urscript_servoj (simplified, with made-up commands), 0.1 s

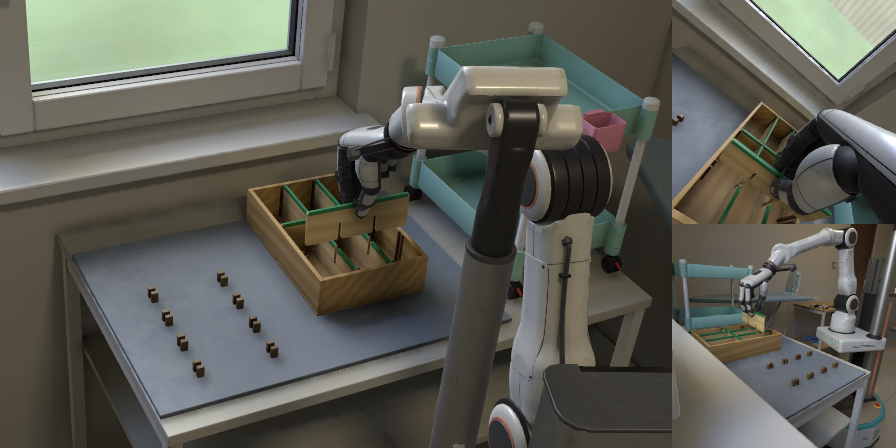R joints -14 8 104 -1 33 -24, 662 183 907, 6 -2 -100, 92 39 5, 0, tips 22 55 176, 33 77 178, 9 76 178, -14 61 79, -31 59 72. Torso joints 345. Base. Camera -988 449 1945, 83 -12 -54, -8 -99 9
servoj([-0.2429, 0.1431, 1.8136, -0.0107, 0.5716, -0.4151])
rq_move(255)
set_thumb([0.022, 0.055, 0.176])
set_index([0.033, 0.077, 0.178])
set_middle([0.009, 0.076, 0.178])
set_ring([-0.014, 0.061, 0.079])
set_little([-0.031, 0.059, 0.072])
set_torso([0.345])
set_base([0.000, 0.000, 0.0000])

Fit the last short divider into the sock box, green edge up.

servoj([-0.2376, 0.1520, 1.8159, 0.0361, 0.5688, -0.5013])
set_thumb([0.023, 0.073, 0.171])
set_index([0.032, 0.070, 0.175])
set_middle([0.008, 0.066, 0.173])
set_little([-0.030, 0.059, 0.073])
